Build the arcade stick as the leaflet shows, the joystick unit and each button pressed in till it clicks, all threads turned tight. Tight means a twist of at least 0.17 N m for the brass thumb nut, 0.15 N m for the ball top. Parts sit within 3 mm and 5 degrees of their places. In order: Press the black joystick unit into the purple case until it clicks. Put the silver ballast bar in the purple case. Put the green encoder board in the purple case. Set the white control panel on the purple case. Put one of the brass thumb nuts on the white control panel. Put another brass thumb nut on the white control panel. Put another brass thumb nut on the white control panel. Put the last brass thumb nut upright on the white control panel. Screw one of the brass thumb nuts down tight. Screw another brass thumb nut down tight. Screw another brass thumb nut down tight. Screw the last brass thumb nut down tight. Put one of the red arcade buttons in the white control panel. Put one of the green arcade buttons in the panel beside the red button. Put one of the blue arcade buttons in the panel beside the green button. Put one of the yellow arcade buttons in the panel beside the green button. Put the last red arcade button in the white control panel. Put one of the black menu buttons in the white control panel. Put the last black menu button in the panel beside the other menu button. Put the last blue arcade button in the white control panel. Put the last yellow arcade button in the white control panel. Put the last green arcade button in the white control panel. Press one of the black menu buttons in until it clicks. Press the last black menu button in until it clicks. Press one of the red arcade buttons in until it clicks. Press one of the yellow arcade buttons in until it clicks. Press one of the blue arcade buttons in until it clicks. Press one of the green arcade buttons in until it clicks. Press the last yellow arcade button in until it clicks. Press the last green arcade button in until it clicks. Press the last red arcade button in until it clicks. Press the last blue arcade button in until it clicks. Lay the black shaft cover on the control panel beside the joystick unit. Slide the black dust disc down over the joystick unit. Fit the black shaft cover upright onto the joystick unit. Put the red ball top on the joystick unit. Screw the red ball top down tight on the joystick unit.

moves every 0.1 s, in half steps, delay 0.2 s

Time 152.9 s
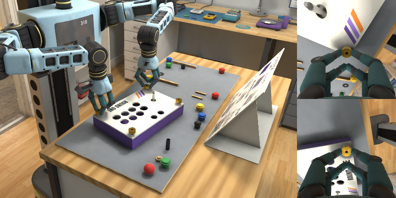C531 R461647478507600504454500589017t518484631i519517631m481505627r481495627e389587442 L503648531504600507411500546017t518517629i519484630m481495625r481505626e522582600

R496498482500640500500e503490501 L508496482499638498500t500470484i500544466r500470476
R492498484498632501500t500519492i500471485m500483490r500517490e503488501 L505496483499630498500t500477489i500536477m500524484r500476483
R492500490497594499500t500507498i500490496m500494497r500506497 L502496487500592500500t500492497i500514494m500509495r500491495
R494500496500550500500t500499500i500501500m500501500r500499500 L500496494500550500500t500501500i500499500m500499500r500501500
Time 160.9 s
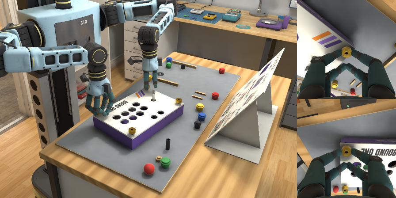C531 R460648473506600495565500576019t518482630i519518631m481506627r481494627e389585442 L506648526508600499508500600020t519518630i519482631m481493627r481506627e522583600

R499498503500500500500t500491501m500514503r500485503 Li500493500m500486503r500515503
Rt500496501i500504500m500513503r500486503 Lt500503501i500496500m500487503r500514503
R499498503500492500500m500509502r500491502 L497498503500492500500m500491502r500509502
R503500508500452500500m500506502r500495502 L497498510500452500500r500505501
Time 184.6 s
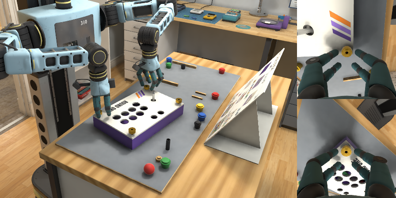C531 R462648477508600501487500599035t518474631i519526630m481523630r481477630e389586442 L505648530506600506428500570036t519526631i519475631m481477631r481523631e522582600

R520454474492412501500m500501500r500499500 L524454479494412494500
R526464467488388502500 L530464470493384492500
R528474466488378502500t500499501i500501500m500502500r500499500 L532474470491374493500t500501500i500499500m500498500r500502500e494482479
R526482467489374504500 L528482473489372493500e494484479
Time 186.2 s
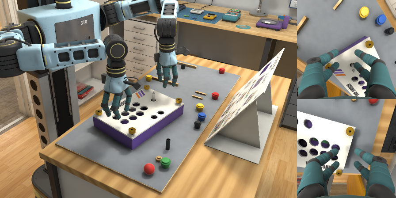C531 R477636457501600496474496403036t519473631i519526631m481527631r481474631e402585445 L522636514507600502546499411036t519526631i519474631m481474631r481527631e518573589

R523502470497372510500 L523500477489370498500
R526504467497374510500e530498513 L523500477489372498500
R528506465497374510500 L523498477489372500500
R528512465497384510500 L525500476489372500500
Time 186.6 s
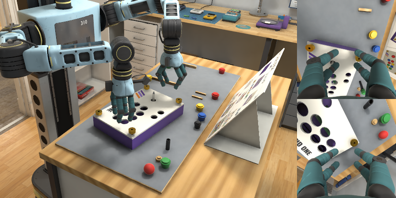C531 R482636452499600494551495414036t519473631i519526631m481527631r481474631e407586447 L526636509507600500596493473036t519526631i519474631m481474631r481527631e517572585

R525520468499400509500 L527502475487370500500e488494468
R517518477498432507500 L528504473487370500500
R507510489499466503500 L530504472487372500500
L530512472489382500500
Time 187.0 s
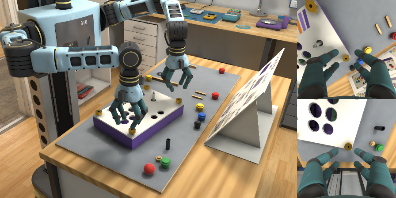C531 R487639445498600493594500466036t519473631i519526631m481527631r481474631e412587449 L531636505507600499586494551036t519526631i519474631m481474631r481527631e515571580

L528518473489396500500
R499498503 L519516481493430498500
L509508490496466499500
hold
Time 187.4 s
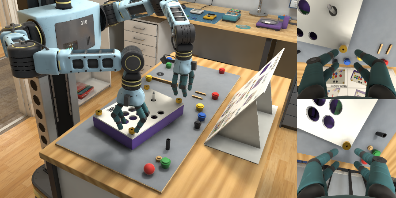C531 R488640444498600492597500475036t519473631i519526631m481527631r481474631e412587449 L537639499508600498531499595036t519526631i519474631m481474631r481527631e513573574

hold
hold
hold
hold
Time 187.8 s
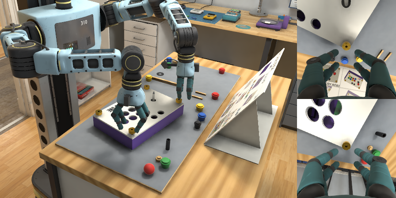C531 R488639444498600492597500475036t519473631i519526631m481527631r481474631e412587449 L538639498508600498523500597036t519526631i519474631m481474631r481527631e513574573

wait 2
R499522503 L494524502
R499544503 L492544503
R499546503 L494546502
R498530501t500505500i500493500m500494500r500506500 L496530501t500494500i500507500m500506500r500494500
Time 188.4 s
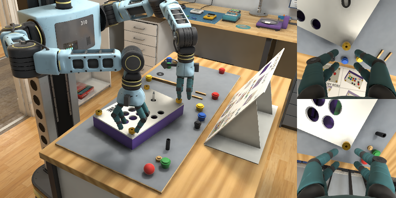C531 R488642444498600492597500475036t519473631i519526631m481527631r481474631e412589449 L537642498508600498523500597036t519526631i519474631m481474631r481527631e514575573

R496514501t500512500i500488500m500488500r500512500 L496514501t500488500i500512500m500512500r500488500
Rm500488500 L497504503r500488500
Rt500504499i500492498m500493498r500507498 Lt500495499i500508498m500507498r500493498
R499500503t500513494i500477489m500479490r500521490 L499500503t500486493i500523489m500521490r500479490
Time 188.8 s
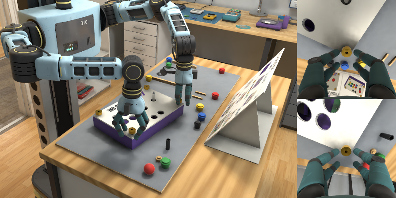C531 R488647444498600492597500475023t519480631i519520632m481520631r481480631e412590449 L537647498508600498523500597022t519519631i519481632m481480631r481520631e514577573

Rt500524487i500461475m500465478r500535478 Lt500475486i500538475m500535477r500466478
Rt500530482i500455466m500461470r500539470 Lt500470483i500544468m500538472r500462473
Rm500470477r500530477 Lt500471482i500543467m500529477r500471477
Rt500530483i500455466m500470476r500531476 Lt500469482i500545466m500530476r500470477
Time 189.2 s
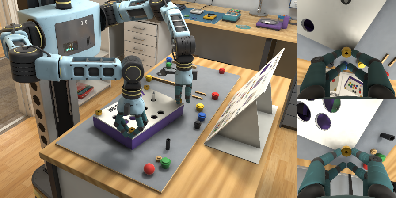C531 R488648444498600492597500475017t518483630i519516630m481505626r481495626e412590449 L537647498508600498523500597016t519516630i519484631m481495626r481505626e514577573

hold
R499496503 Lt500470483
hold
L499496503
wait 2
R491496505500548500500 L494496496502546499500
R486496509500596500500 L490496489502594499500
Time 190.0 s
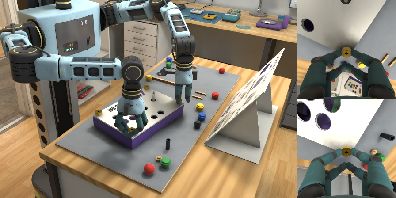C531 R488648444498600492597500475016t518484629i519516630m481505626r481496626e412590449 L537647498508600498523501597016t519516630i519484631m481496625r481505626e514577573

R484496514500628500500 L487498488500628500500
R485496518500636500500 L483500489500636500500
R488496521500638500500 L480500492498638501500
R491496522500638500500 L479500495498638501500
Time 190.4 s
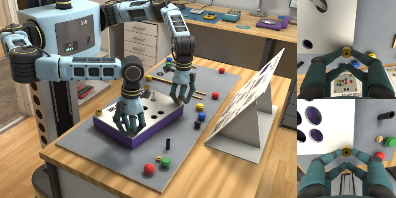C531 R485648446493600495560500420016t518484629i519516630m481505626r481496626e412591449 L535647496505600494579500561016t519516630i519484631m481496625r481505626e515579573

R495496523500638500500 L478498499498638501500
R500496523502638499500e505496502 L478500504499638498500e501512497
R506496521501638497500 L477498508499636498500
R509496520499638498500 L479498512500636500500
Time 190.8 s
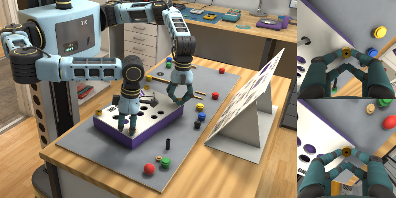C531 R484648450491600502478500402016t518484629i519516631m481505626r481496626e412591449 L532647495498600492598500480016t519516630i519484631m481496625r481505626e516582574

R512496517500638500500 L483498517500638500500
R516496514500638500500 L486500520500638500500
R516496509499638498500 L488500521500638500500
R519496506499638498500 L493500522500638500500
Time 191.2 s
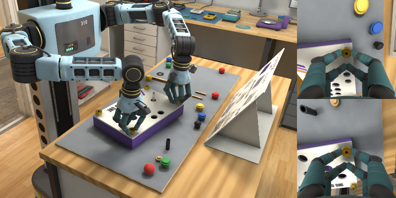C531 R487648453495600507411499453016t518484629i519516631m481505626r481496626e412591449 L529647497493600496548500412016t519516630i519484631m481496625r481505626e517584575

R518496502499638498500 L497500522500638500500
R518496498499638498500 L502498523500636500500
R516496492499638498500 L506496521500636500500e498500494
R513496489500638500500 L509498520500638500500
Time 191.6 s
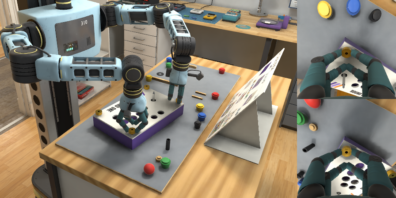C531 R491648453503600507407500537016t518484629i519516631m481505626r481496626e412591449 L528647501493600503465500406016t519516630i519484631m481496625r481505626e517586575

R510496486500638500500 L512498517500638500500
R507496485500636500500e501488504 L516498514500638500500
R502496482499636498500e505488502 L518498508500638500500
R498496482499638498500e503484503 L518496504500638500500
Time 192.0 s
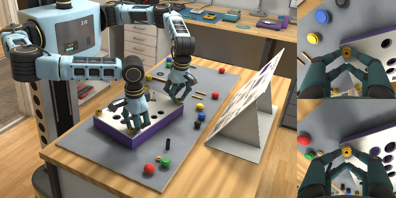C531 R493648450508600503468500595016t518484629i519516631m481505626r481496626e412589449 L531648503497600508406500465016t519516630i519484631m481496625r481505626e517586575

R494496483498638501500e504488505 L517498500500638500500
R490496484500638500500 L518498496500638500500
R485496486500638500500 L514498493500638500500
R483496489500630500500t500523489i500463477m500476483r500524483 L511496490500630500500t500477489i500537477m500524484r500476484
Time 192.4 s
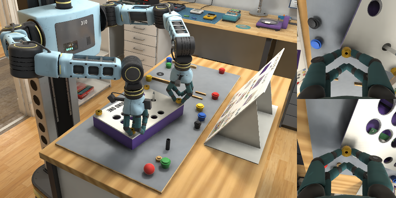C531 R493648446507600496551500586016t518484629i519516630m481505626r481496626e412587449 L535648503504600508413500549016t519516630i519484631m481496625r481505626e517587575

R487496494500594500500t500508497i500486494m500491495r500509495 L506498494500592500500t500492497i500514494m500509495r500491495
R491496499500552500500t500499500i500501500m500501500r500499500 L503498497500550500500t500501500i500499500m500499500r500501500
Rt500497500i500503500m500503500r500497500 Lt500503500i500497500m500497500r500503500
Rt500496500i500505500m500504500r500495500 L498498501500506500500t500505500i500496500m500495500r500505500
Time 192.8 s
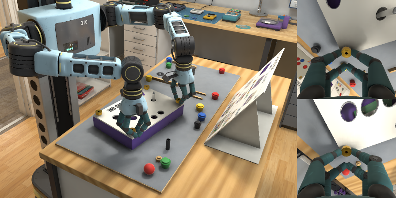C531 R491648445504600492592499540019t518483630i519517631m481506626r481494626e412586449 L537647501508600504457500590018t519517630i519482631m481494626r481506626e517587575

Rt500492501i500507500m500512503r500487503 Lt500509501i500493500m500488503r500512503
Rt500492501m500514504r500485504 Li500493500m500486504r500514504
Rt500496501m500514504r500486504 Lt500504501i500496500m500486504r500513504
Rr500491502 Lr500509502
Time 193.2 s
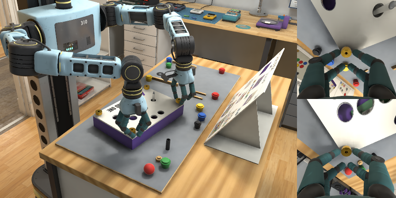C531 R491647445504600492592499538032t518475630i519524631m481515628r481485629e412586449 L537647501508600504460500592033t519525631i519476631m481485628r481515628e517587575

Rm500506501r500495501 L499498503m500494501r500506501
Rr500497501
R498500501 Lm500498501r500502501
hold
Rr500499500
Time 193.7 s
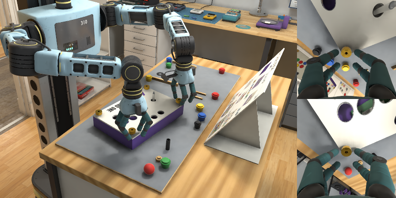C531 R491648445504600492592500538035t518475631i519526631m481525631r481475631e412586449 L537647501508600504460500592035t519525631i519475631m481475631r481525631e517587575

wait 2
R505498507500452500500 L495500508500452500500
R510498511498404501500 L488500515500404500500
R512498515498370501500 L485498516500370500500
R511500517500362500500 L481498513500364500500e496492495
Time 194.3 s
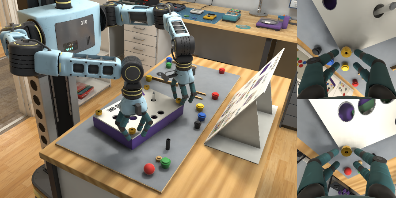C531 R491648445505600493585500553035t518475631i519526631m481525631r481474631e412586449 L536647502507600505446500584035t519525631i519475631m481475631r481525631e517587575

R506500521500360500500 L480498509500362500500
R502498523500360500500 L479498506500362500500
R497498522500360500500 L477498502500360500500
R495498521500362500500 L478498497500360500500
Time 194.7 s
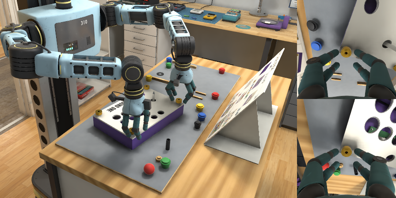C531 R493648448508600499516500599035t518475631i519526631m481525631r481474631e412588449 L533647504501600509401500515035t519525631i519475631m481475631r481525631e517586575

R490498519500362500500 L480500492500362500500
R485500518500360500500e501502502 L483500489500362500500
R482500515500360500500 L486498486500362500500
R478498510500360500500 L490498484500362500500
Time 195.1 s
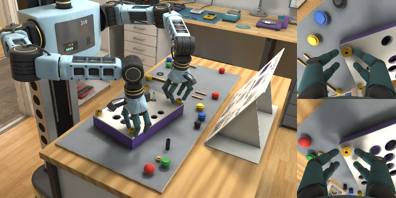C531 R492648452506600505435500576035t518475631i519526631m481525631r481474631e412590449 L530647503494600506425500434035t519525631i519475631m481475631r481525631e517586575

R477498506500360500500 L493498481500362500500
R477498502500360500500 L498498482500362500500e496490495
R480500497500362500500 L502498482500360500500
R480498492500362500500 L507498483500360500500
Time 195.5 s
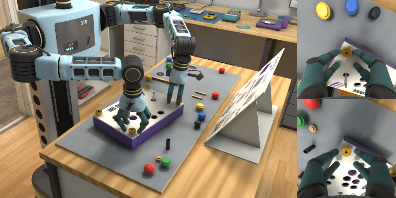C531 R489648453500600508400500498035t518475631i519526631m481525631r481474631e412590449 L528647499492600500502500400035t519525631i519475631m481475631r481525631e517585574

R481498490500360500500 L510498486500362500500
R484498486500360500500 L513500489500362500500
R488500485500360500500 L516498492500362500500
R493500481500360500500 L518498496500362500500
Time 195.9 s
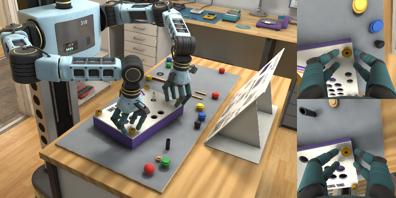C531 R485648452494600505437500422035t518475631i519526631m481525631r481474631e412591449 L530647496495600494578500437035t519525631i519475631m481475631r481525631e517583574

R498500482500360500500 L520498501500362500500
R501498480500360500500 L519498506499362498500e493482492
R505498483498362501500 L517498511500362500500e492480490
R509498484498362501500 L514498514500360500500
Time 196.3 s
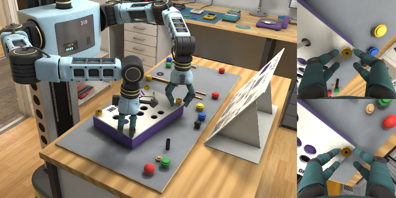C531 R484648448492600499520500402035t518475631i519526631m481525631r481474631e412591449 L533647495501600492598500518035t519525631i519475631m481475631r481525631e516581574

R513498489500360500500 L512498517500360500500
R516498492500368500500t500505500i500494500m500495500r500506500 L509500518500368500500t499494500i500506500m500506500r500494500
R511500496500406500500t500504500i500495499m500496500r500505499 L505498515500406500500t499496499i500504499m500505499r500495499
R506500498500448500500t500513496i500479493m500480494r500521493 L501498508500450500500t500486496i500521493m500522493r500479493
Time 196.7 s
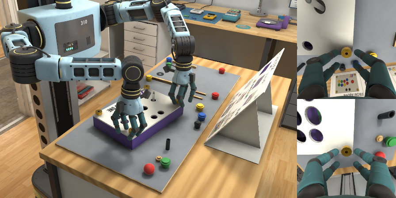C531 R487648445496600493588500452035t518475631i519526631m481525631r481474631e412591449 L536647497507600496549500587035t519525631i519475631m481475631r481525631e515577573

Rt500504500i500495500m500496500r500505500 Lt500495500i500505500m500505500r500495500
Rt500503501i500498501m500497501r500503501 Li500499501m500503501r500497501
Rt500497502i500504502m500501503r500499503 Lt500502501i500498501m500497502r500503502
Rt500507498i500488496m500490497r500510497 Lt500488495i500520492m500517492r500483493
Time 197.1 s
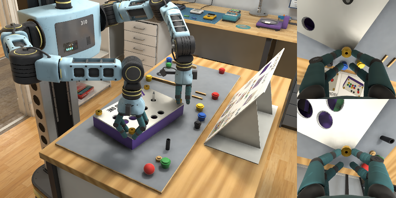C531 R488648444498600492598500483020t518481630i519518630m481514629r481487629e412591449 L537647498508600498519500598020t519518630i519482630m481488629r481513629e514577573

Rt500519490i500470484m500471484r500528484 Lt500476488i500537479m500534478r500466479
Rt500532481i500455468m500458468r500541468 Lt500470482i500544469m500540468r500460469
Rt500531482i500456468m500466472r500534472 Lt500471483i500542470m500531475r500469474
R493496505500526500500m500468474r500532474e505494502 L497498499500524500500t500470483i500543469m500532475r500468474
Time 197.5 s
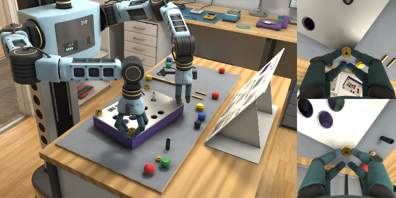C531 R488648444498600492598500482017t518483630i519516630m481505627r481495627e412591449 L537647498508600498519500598017t519517630i519484630m481495626r481505627e514577573

R488496507500572500500e503490503 L493498492500570500500
R483496511500612500500 L489498487500612500500
R482496515500634500500 L485498486499632498500
R485498518500640500500 L483498489500638500500
